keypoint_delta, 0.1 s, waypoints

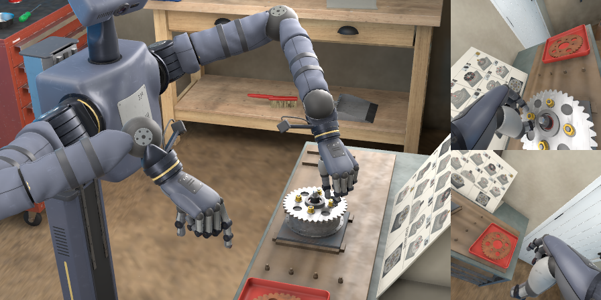R -66 724 1003, 0 100 0, 91 0 -42, 56, tips 15 -1 125, 15 95 126, 6 44 74, -10 40 65, -22 39 59. L 220 853 1318, 0 100 0, -37 0 93, 9, tips 15 -29 125, 15 -64 125, 6 -42 73, -10 -40 66, -22 -39 59. Base. Camera 1826, -2 48 88, 100 4 0

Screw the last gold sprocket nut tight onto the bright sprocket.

R500500500496500502504499498i500500500m500500499r500500500l501499499 L500503500503500492497500508t500493499i501505500m500499502r500500500l500500500 B500500500
